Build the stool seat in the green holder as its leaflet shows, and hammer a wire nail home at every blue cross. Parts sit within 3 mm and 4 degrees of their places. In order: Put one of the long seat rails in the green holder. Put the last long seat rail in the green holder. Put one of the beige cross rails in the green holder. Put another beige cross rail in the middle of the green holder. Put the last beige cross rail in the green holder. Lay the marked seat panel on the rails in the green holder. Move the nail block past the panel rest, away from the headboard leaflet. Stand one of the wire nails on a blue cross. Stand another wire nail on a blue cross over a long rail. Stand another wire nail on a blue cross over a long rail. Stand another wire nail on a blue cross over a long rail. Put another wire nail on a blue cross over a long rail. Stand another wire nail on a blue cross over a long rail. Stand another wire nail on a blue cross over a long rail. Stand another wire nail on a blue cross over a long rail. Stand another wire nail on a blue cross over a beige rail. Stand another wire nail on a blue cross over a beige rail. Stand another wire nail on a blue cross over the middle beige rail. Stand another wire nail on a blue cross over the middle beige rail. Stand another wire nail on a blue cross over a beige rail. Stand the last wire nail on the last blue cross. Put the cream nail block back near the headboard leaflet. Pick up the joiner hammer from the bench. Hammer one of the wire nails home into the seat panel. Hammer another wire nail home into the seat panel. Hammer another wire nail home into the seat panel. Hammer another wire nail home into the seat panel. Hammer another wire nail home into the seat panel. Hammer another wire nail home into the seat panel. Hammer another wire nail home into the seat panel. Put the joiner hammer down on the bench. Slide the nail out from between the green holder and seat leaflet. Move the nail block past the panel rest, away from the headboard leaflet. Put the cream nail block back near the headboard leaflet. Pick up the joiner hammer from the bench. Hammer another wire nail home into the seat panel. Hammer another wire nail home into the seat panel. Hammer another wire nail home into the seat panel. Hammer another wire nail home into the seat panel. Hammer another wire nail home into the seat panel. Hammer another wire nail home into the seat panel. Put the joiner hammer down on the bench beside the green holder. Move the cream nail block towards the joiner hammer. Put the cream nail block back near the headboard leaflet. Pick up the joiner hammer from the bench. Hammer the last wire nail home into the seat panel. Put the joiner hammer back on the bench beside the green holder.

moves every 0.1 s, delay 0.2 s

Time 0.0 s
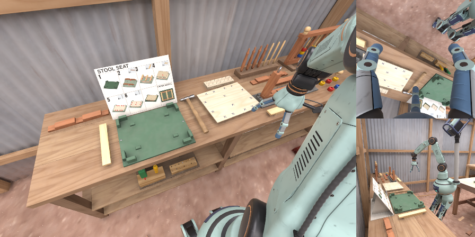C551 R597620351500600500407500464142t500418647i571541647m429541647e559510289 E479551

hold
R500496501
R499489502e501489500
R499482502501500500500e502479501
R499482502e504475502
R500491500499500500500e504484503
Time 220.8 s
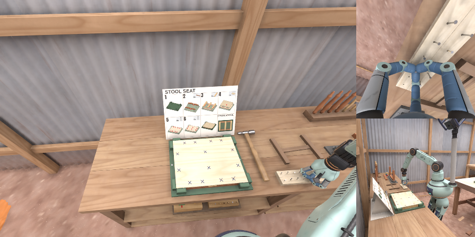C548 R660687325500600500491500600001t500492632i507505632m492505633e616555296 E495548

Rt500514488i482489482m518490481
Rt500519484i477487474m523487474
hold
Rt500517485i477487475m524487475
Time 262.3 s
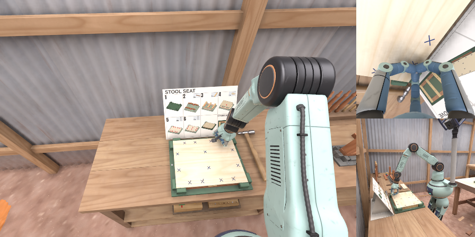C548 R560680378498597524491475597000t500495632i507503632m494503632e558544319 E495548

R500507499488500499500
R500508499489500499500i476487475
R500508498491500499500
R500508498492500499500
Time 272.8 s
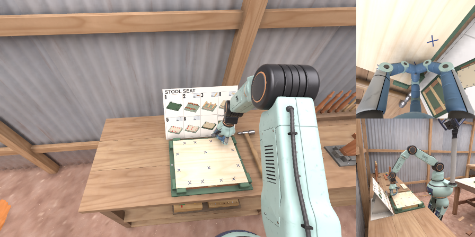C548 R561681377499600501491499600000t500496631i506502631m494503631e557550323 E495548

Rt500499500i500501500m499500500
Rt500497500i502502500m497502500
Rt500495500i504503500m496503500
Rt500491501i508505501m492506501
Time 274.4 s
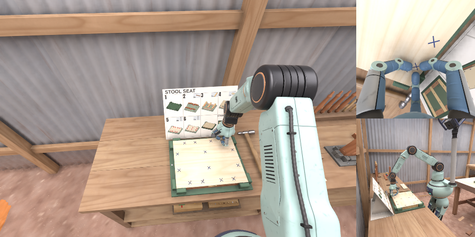C548 R561682377500600501491499600017t500484633i515509633m486508632e557550323 E495548

R500483499
R500485499
R500492500
hold
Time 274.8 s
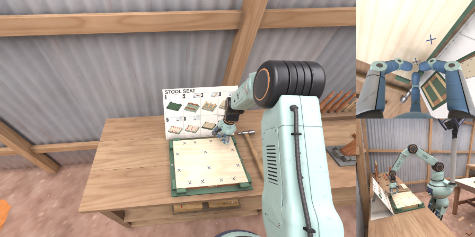C548 R561676377500600501491499600016t500484633i514508633m486508632e557547321 E495548

hold
hold
hold
R500490500
R500478499
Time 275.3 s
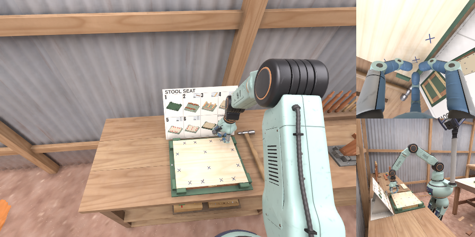C548 R561674377500600501491499600016t500484633i514508633m486508632e557545320 E495548

R501466497
R504461492
R513470475
R522485457499500500500
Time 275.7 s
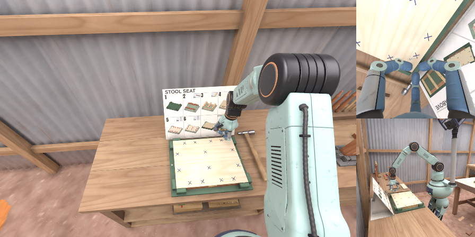C548 R561666376500600501491499600016t500484633i514508633m486508632e557540316 E495548

R526494447
R527499445
R527501445
R527500446
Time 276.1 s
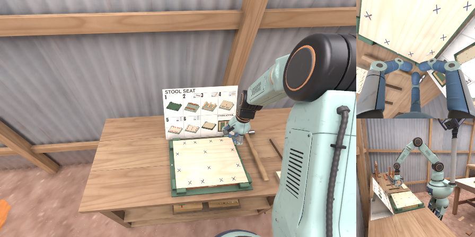C548 R569657360500600501491499600016t500484633i514508633m486508632e560527304 E495548

R527500445
R527501446
R523503453
R518506462
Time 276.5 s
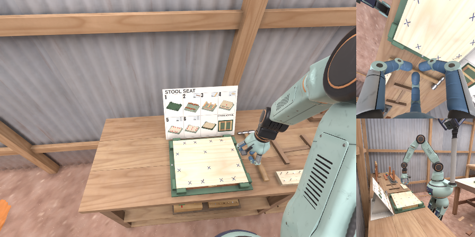C548 R581657336500600501491499600016t500484633i514508633m486508632e566520293 E495548

R512512476
R506515490
R502511497
hold
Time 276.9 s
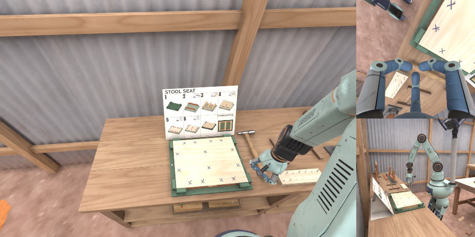C548 R589659321500600501491499600016t500484633i514508633m486508632e571518289 E495548

hold
hold
hold
hold
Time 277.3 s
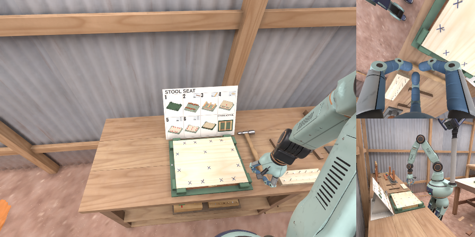C548 R590662319500600500491500600016t500484633i514508633m486508632e573519290 E495548

hold
R506496501
R515493501
R528495502
R539498503
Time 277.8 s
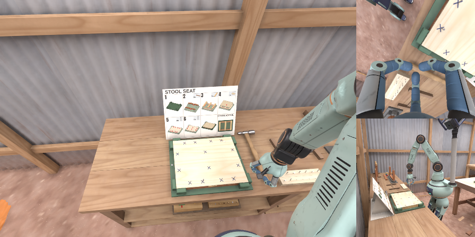C548 R591662319500600500491500600016t500484633i514508633m486508632e573519290 E495548

R548500504500501500500
R554501504
R557501504
R556502504
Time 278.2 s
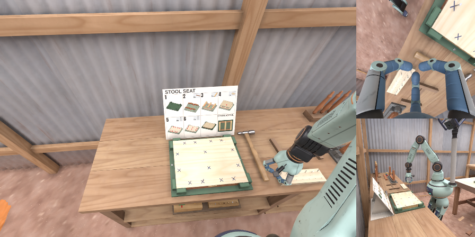C548 R607660321499600500491500600016t500484633i514508633m486508632e581521289 E495548

R549512503
R538523502
R521531502500501499500
R506534501
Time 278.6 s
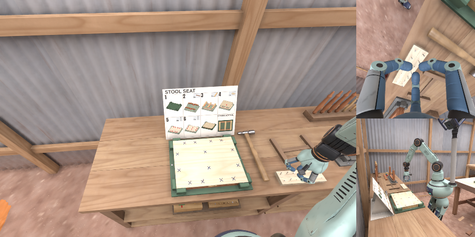C548 R630663323499600500491500600016t500484633i514508633m486508632e594528290 E495548

R499529500
R499521500
R500510500
hold
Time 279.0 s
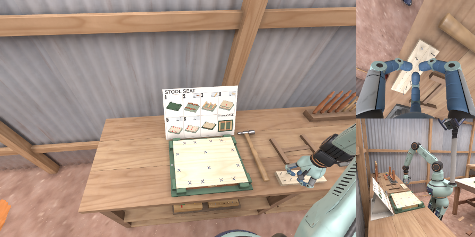C548 R636676323500600500492500600016t500484633i514508633m486508632e602538295 E495548

R499500500
hold
hold
hold
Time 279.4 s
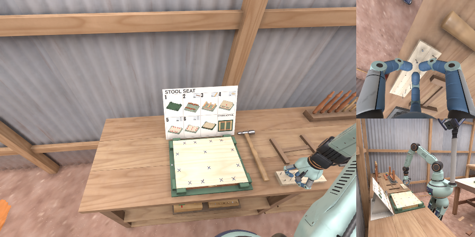C548 R636679323500600500492500600016t500484633i514508633m486508632e603540296 E495548

R500506500
R499512499
R499514499
R500512500
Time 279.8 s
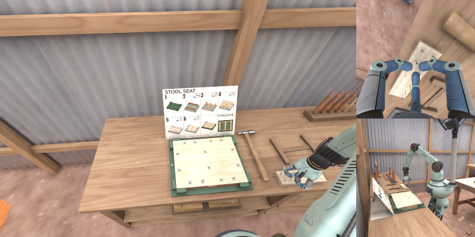C548 R636680323500600500492500600016t500484633i514508633m486508632e603541297 E495548

R500511500
R500510500
hold
hold
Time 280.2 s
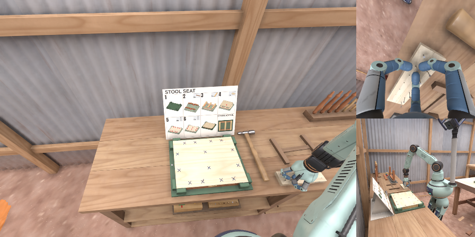C548 R636686323500600500492500600016t500484633i514508633m486508632e605545299 E495548

Rt500505500i496498500m504498500
hold
Rt500505500i496497500m504497500
Rt500505500i496497500m504497500
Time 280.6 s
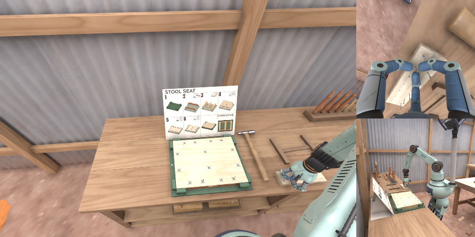C548 R636686323500600500492500600014t500485633i513508633m487508632e606545299 E495548

Rt500505500i496497500m504497500
Rt500505500i495498500m504498500
Rt500504500i495498500m505498500
Rt500501499i498499498m502499498
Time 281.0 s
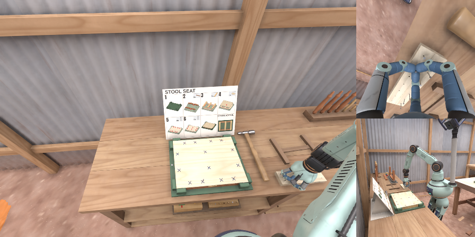C548 R636686323500600500492500600001t500493633i508504633m492504633e606545299 E495548

Rt500503496i495497495m504497495
Rt500505495i493496493m507496493
hold
hold
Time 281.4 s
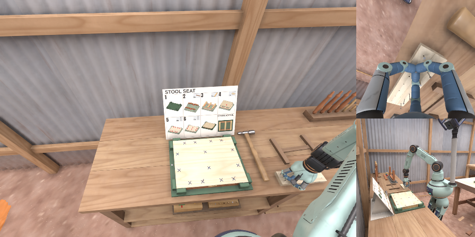C548 R636686323500600500492500600000t500494632i506504633m493504632e606545299 E495548

Rt500502499i497498498m504498498
Rt500499500i499500500m501500500
Rt500497500i502501500m498501500
Rt500495500i504502500m496502500
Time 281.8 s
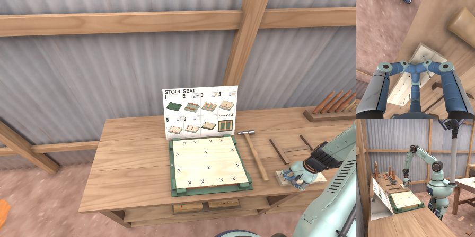C548 R636686323500600500492500600000t500494632i506503632m493504632e606545299 E495548

Rt500494500i506503500m494503500
Rt500495500i505503500m496503500
Ri503502500m498501500
Ri501501500
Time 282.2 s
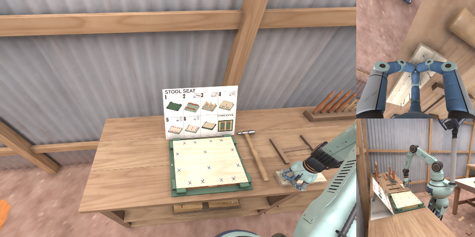C548 R636686323500600500492500600008t500488632i511505632m488506632e606545299 E495548

R500501500
R499502500t500500501
Rt500504501i496498500m504498500
hold
Rt500505500i496498500m504498500
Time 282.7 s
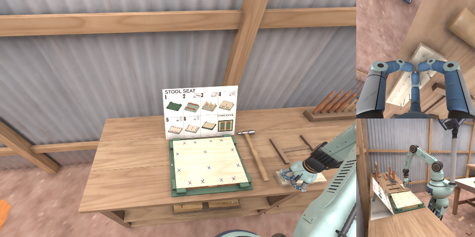C548 R636687323500600500492500600012t500486632i512507632m487507632e606546299 E495548

Rt500505500i496498500m504498500
Rt500505500i496498500m504498500
Rt500504500i496498500m504498500
Rt500501499i498499499m502499499
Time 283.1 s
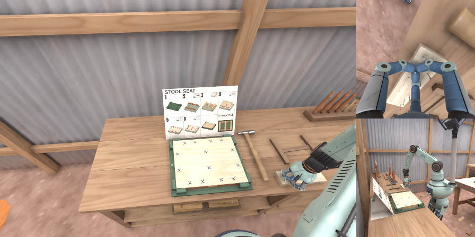C548 R635687323500600500492500600003t500491633i509505633m491505632e606546299 E495548

Rt500503497i496498496m504498496
Rt500505495i493496493m507496493
hold
Rt500506496i492495494m507496495
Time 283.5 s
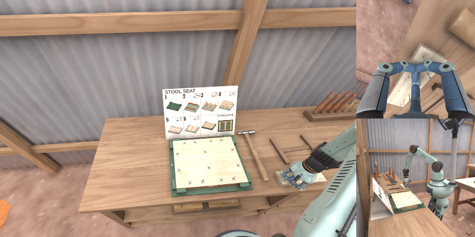C548 R636687323500600500492500600000t500493633i507504633m493504633e606546299 E495548

hold
hold
hold
hold
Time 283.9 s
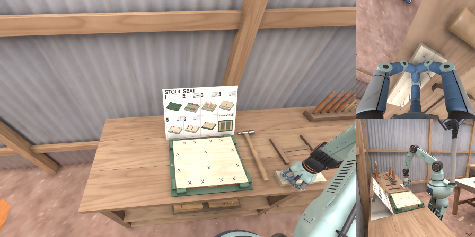C548 R636687323500600500492500600000t500494633i507505633m494503632e606546299 E495548

R500493500t500510492i486491488m512493490
R500485500t500516486i479487479m519489481
R500477500t500519483i476485473m522487475
R500470501t500517486i478487478m521488478
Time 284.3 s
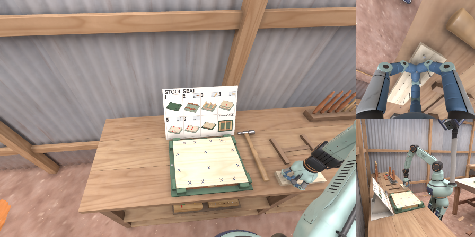C548 R635686323500600500492500600000t500494633i507505633m494503632e605545299 E495548

R499459501t500513489i482490483m518490483
R494453503i481489482m518489482
R477465513t500513489
R459481525t500515487i479488479m520488479
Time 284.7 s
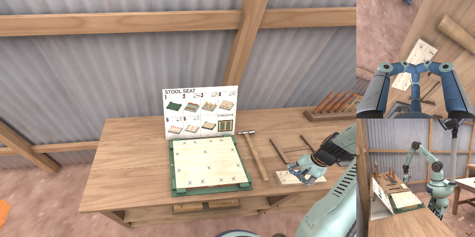C548 R635670323500600501492499600000t500495632i506504632m494503632e600535294 E495548

R450494530t500517485i477487476m522487476
R448498532t500515487i479488479m520488479
R448500531500499501500t500517485i477487476m522487476
R447501531i476487474m523486474
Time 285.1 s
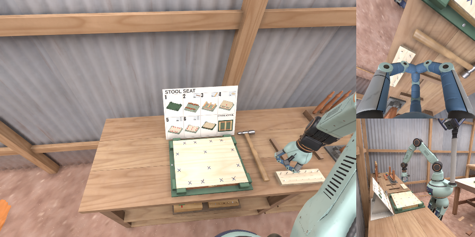C548 R617662333501600500492500600000t500495632i506504632m494504632e587528294 E495548

R446501532
R447500532
R448500531i476487475
R448500531
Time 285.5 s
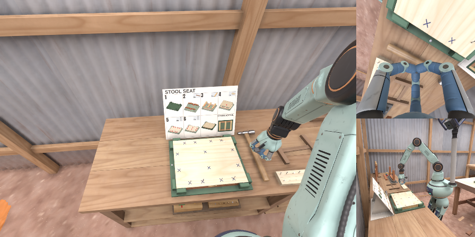C548 R594662347500600500491500600000t500495632i506504632m494504632e575528301 E495548

R447501532
R447501532
R447500532
R449501531
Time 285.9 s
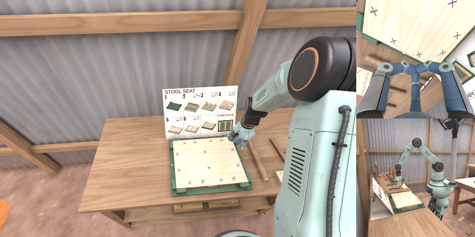C548 R570662361500600500491500600000t500495632i506504632m494503632e563530307 E495548

R453507528500499500500
R461514523
R477522514
R493528505501500501500
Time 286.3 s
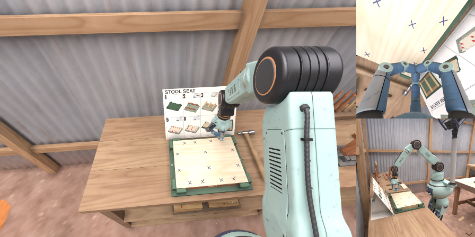C548 R549664373501600499491501600000t500495632i506504632m494503632e551536313 E495548

R501526500t500516486i477488477m522487476
R501520499i477488476m522487475
R500511500t500513489i480490481m519488480
Rt500512491i482491484m517489483
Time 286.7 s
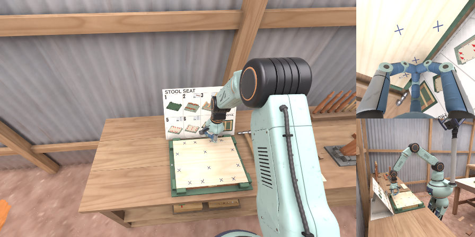C548 R545675375500600500491500600000t500495632i506504632m494503632e548544319 E495548

hold
Rt500512490
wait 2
R501505499
R502509499
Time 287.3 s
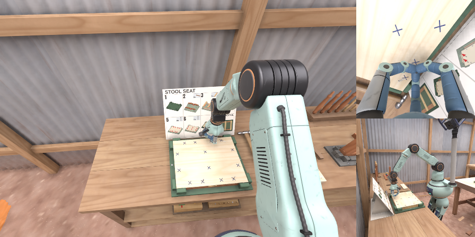C548 R545676375500600500491500600000t500495632i506504632m494503632e548546320 E495548

R501509499
R500507500
R500506500
R500508499t500513490i480491482m518489481
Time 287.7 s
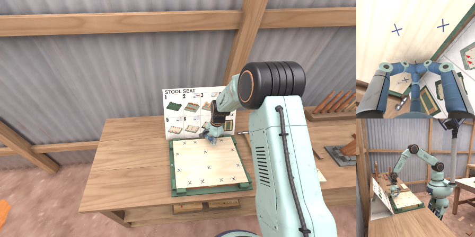C548 R545679375500600500491500600000t500495632i506504632m494503632e548548321 E495548

R500511499t500515488i478490479m520487478
R500512499t500516486i477488476m522486475
Rt500517485i477486475m523487476
hold
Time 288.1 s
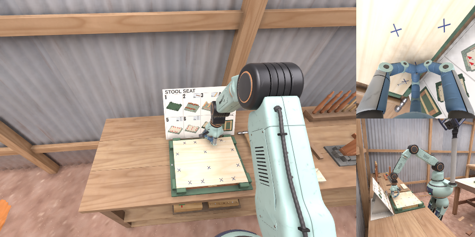C548 R545680375500600501491499600000t500495631i506504632m494504631e548548323 E495548

hold
hold
hold
hold
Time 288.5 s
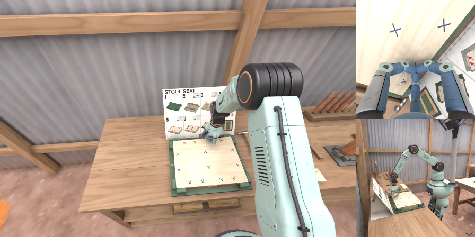C548 R545680376500600501491499600000t500496631i506504631m494504631e548549323 E495548

hold
R500511498
hold
R501512498
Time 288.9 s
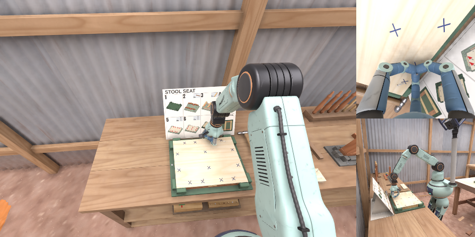C548 R545680376500600501491499600000t500496631i506504631m494504631e548549323 E495548

R501513498
hold
hold
hold
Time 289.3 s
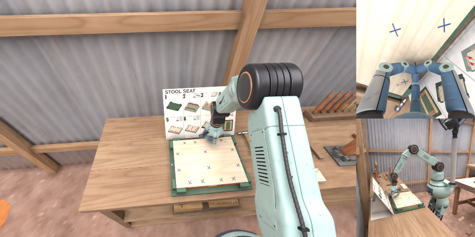C548 R545680376500600501491499600000t500496630i506504631m494504631e548549323 E495548

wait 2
R501513497
R501514497
R501515497
hold
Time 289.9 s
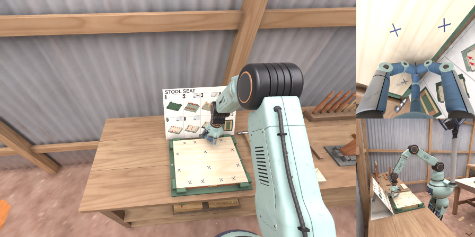C548 R545680376500600501491499600000t500496630i506504631m494504630e548549323 E495548

R501515497
hold
hold
hold
hold
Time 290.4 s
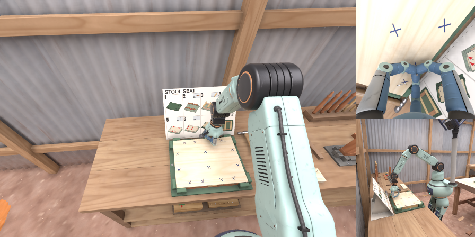C548 R545681376500600501491499600000t500496630i506505630m494504630e548549323 E495548

R501515497
hold
R501516497
R502516496
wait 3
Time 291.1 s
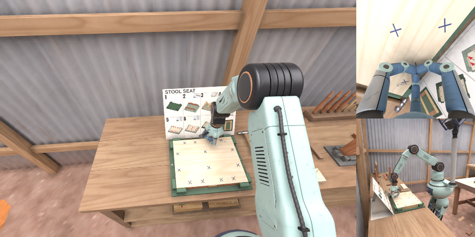C548 R545681376500600502491498600000t500496630i506505630m494504630e548549323 E495548

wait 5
R501517497
hold
hold
R501517497
